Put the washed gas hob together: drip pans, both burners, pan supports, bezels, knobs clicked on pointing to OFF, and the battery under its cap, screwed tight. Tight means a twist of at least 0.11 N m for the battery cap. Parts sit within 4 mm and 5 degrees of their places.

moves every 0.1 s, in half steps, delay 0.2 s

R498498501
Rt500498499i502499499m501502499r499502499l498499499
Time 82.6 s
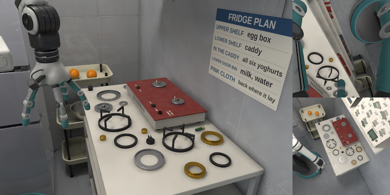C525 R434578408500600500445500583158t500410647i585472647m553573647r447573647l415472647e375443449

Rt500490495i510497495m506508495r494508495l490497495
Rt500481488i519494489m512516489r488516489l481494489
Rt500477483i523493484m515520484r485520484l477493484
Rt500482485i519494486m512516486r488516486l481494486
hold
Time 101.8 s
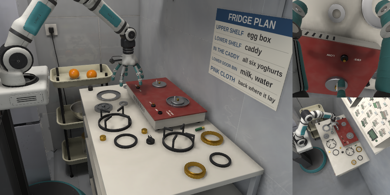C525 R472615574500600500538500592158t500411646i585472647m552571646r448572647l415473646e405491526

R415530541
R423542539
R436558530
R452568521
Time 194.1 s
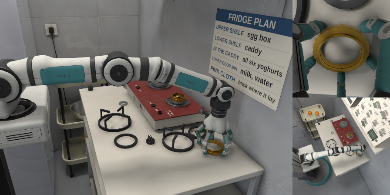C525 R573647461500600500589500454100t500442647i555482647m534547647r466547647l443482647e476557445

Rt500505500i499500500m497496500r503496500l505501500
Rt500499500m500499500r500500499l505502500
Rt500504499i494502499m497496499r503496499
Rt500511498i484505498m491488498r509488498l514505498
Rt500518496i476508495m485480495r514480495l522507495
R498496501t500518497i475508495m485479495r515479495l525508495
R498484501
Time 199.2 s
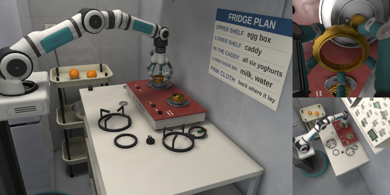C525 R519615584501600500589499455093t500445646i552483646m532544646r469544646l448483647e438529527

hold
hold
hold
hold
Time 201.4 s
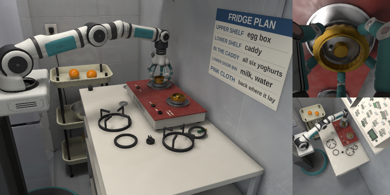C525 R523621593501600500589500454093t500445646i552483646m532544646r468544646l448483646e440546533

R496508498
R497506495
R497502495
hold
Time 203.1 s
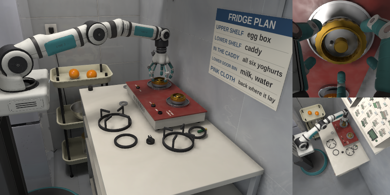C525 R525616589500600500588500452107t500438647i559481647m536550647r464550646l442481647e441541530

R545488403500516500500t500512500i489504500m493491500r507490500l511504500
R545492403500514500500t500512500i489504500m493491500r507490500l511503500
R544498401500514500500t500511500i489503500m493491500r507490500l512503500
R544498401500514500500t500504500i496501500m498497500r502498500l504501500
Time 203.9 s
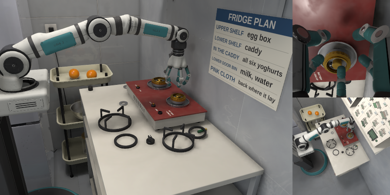C525 R544612548500600501575501434065t500459646i539487646m524533646r476533646l462487646e450538511

R505506482t500508497i487504496m492489496r507490496l513504496
Rt500501500i499500500m499499500r501499500l501500500
Rt500502500i497501499m498497499r502497499l503501499
Rt500497502i504499502m503504502r497504502l495498502
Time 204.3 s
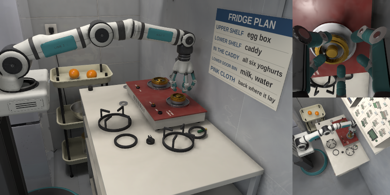C525 R548614541500600501573501431053t500464645i533489645m520527645r480527644l468490645e451540509

hold
Rr498503502
hold
R496500498
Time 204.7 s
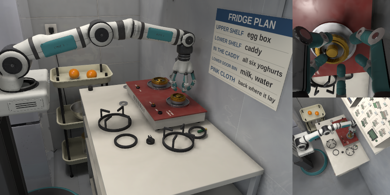C525 R548614541500600500573500431058t500462646i535489646m522530646r478530646l465488646e451540509

hold
hold
hold
B500497500
B500488500
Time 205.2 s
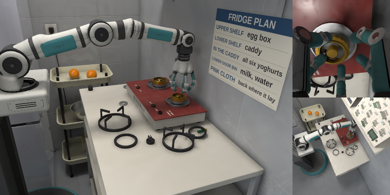C525 R547614541500600500573500432059t500462646i535489646m522530646r477531647l465488646e451540509

B500476500
B500464500
R500498493 B500453499
B500445499
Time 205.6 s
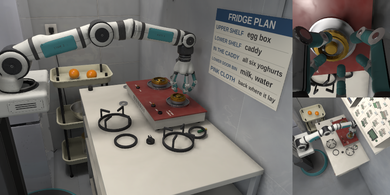C525 R550614535500600500573500432059t500462646i535488646m522530646r478531647l465488646e454540500

B500441499
B500439499
B500439499
B500441500
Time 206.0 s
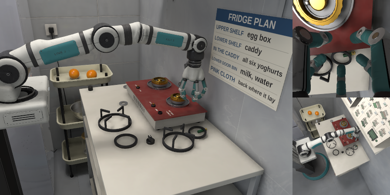C525 R559614510500600500573501431059t500462646i535489646m522530646r478531647l465488646e463540475

B500447500
B500454499
B500464499
B500476500
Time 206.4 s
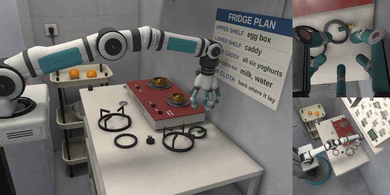C525 R567614486500600501573501431059t500462646i535489646m522530646r478531647l465488646e471540452

B500488500
hold
hold
hold
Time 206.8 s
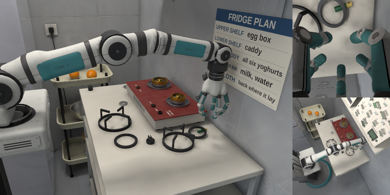C525 R570614477500600501572501431059t500462646i535489646m522530646r478531647l465488646e474540446

hold
hold
hold
hold
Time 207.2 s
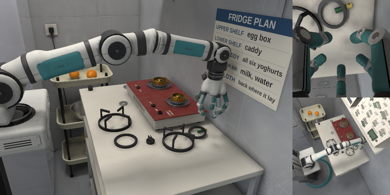C525 R570614478500600500572500431059t500462646i535489646m522530646r478531647l465488646e473540446

R498500497
R500510496
R499524494
R499534494
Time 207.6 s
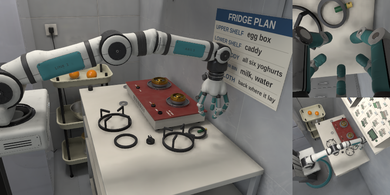C525 R570615477500600500572500431059t500462646i535489646m522530646r478531647l465488646e474541446

R500538496
R498542497
R498542497499500498500
R498540497
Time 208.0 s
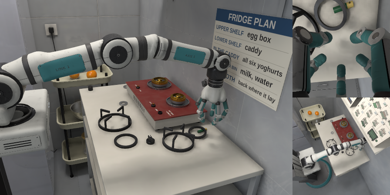C525 R570624477500600500572501431059t500462646i535489646m522530646r478531647l465488646e475544446

R496540498
R498542497
R499540498
R499542498
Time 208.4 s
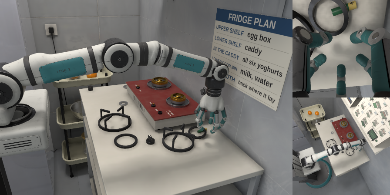C525 R570634476500600500573500431059t500462646i535489646m522530646r478531647l465488646e475548446

R497538499
R496532498
R498524497
R498520497
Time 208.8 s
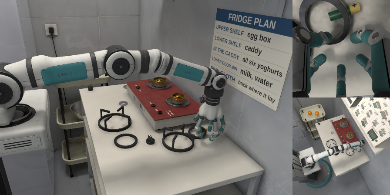C525 R570643477500600500572500431059t500462646i535489646m522530646r478531647l465488646e476553446

R500516496
R503508489500502500500
R504502483
R504496481500502500500
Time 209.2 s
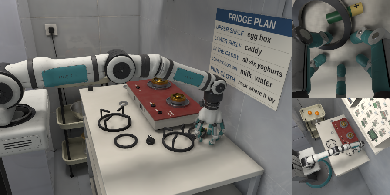C525 R571647476500600500572500431059t500462646i535489646m522530646r478531647l465488646e477557446

R503496482500504500500
R503498482
R504498481502502499500
R504498481502504499500
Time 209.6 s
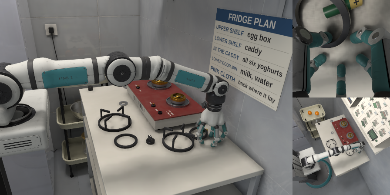C525 R572647472500600500571500429059t500462646i535489646m522530646r478531647l465488646e477558444

R503498482500504500500
R503498482
R503498479500504500500
R504498476
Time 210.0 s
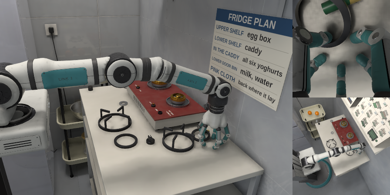C525 R574647468500600500569500428059t500462646i535489646m522530646r478530647l465488646e478559442

R504498476500504500500
R501498476500504500500
R501498476500504500500
R503498475500504500500
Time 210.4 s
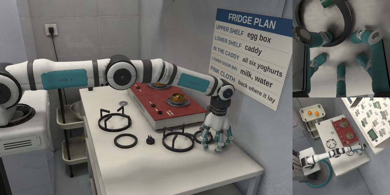C525 R575647463500600500567500425059t500462646i535489646m522530646r478530647l465488646e478559440

R503498475500504500500
R500498474500504500500
R500498474500504500500
R499498472500504500500
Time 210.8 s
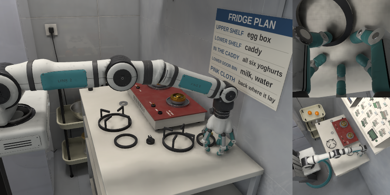C525 R576647458500600500564500423059t500462646i535489646m522530646r478530647l465488646e479558438

R499498468500506500500
R498496463500506500500
R498496463502506499500
R497498464502506499500
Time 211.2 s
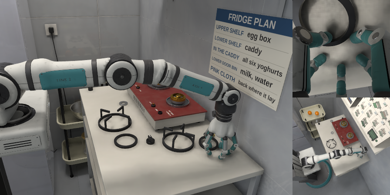C525 R576646451500600500561500421059t500462646i535489646m522530646r478530647l465488646e479556434

R497498464500506500500
R498494478
R497492492499502498500
hold
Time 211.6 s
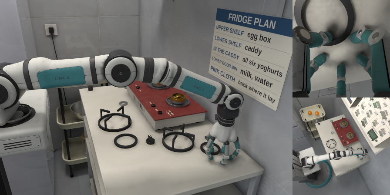C525 R576646445500600500558500419059t500462646i535489646m522530646r478530647l465488646e479553431

R497494499
hold
hold
R497494499
R498488501
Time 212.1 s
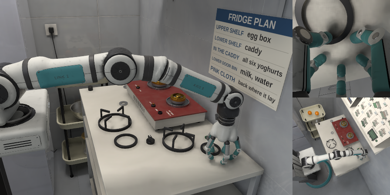C525 R576645444501600500558500418059t500462646i535489646m522530646r478530647l465488646e479551431

R498488504501500502500
R496492505
R498496504
hold
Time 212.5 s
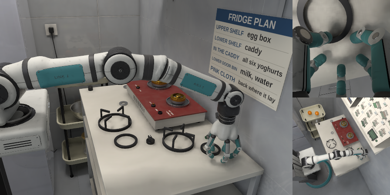C525 R576644445500600500557500418059t500462646i535489646m522530646r478530647l465488646e479551432

hold
hold
Rt500497501i505498502m502503501r498502501l495499502
Rt500486504i520493504m509513504r491512504l480494504
Rt500469504i552483499m518525504r482525503l448483498
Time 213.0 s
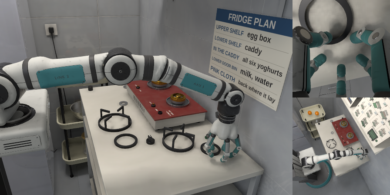C525 R576644446500600500558500418060t500462647i536488647m522531646r478531647l464488647e479551432

Rt500457500i563480488m526536500r474536499l437480488
Rt500465497i551484484r479529497l449483484
Rt500479496m514519496l472491486
Rt500490498i513496491m507510497r493510497l487496491
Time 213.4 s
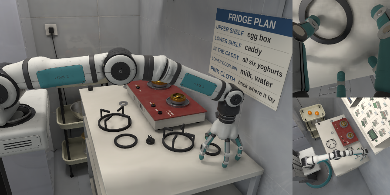C525 R576644446500600500558500418141t500420649i595469642m546563650r454563649l405469642e479551432

Rt500494498i509497493l491497493
Rt500496499i507497494l493498494
Rt500499500i505498495l495498496
Rt500506500m498497500r502497500
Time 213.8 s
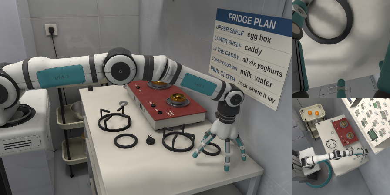C525 R576644446500600500558500418158t500410646i610464632m552573647r447572647l390464632e479551432

Rt500511500m496494500r504494500
Rt500512500m495492500r506492500
Rt500510500i501500500m494492500r506491500
Rt500507500m494492500r506491500
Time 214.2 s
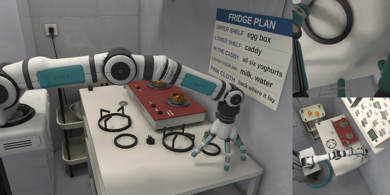C525 R576644446500600500558500418148t500419647i612463629m549567647r451567647l387463629e479551432

Rt500506500m494492500r507491500
Rt500505500m494492500r507491500
Rt500505500m494492500r507491500
Rt500506500m494492500r507491500
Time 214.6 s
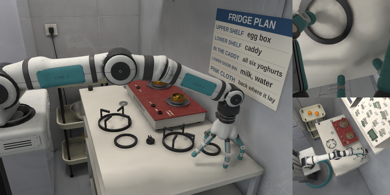C525 R576644446500600500558500418125t500428647i613463629m542557647r459556647l387463629e479551432

Rt500507500m494491500r507491500
Rt500508500m494491500r507491500
Rt500508500m494491500r507490500
Rt500508500m493491500r507490500
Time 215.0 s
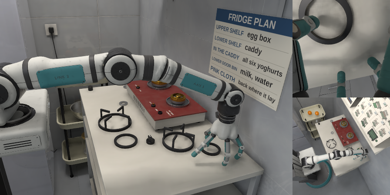C525 R576644446500600500558500418103t500436647i613463629m535548647r467546647l387463629e479551432

Rt500508500m493491500r507490496
Rt500508500m493490496r507490492
Rt500509500m493490492r507491489
Rt500510500m493490488r506491489
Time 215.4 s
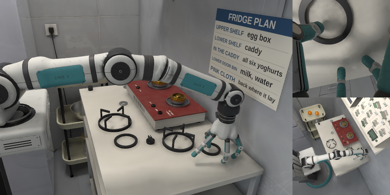C525 R576644446500600500558500418078t500446647i613463629m527537647r476533643l387463629e479551432

Rt500511496m494491489r506492493
Rt500512492m494492493r506491497
Rt500512489m494492497r506492499
Rt500511489m494492499r503495499
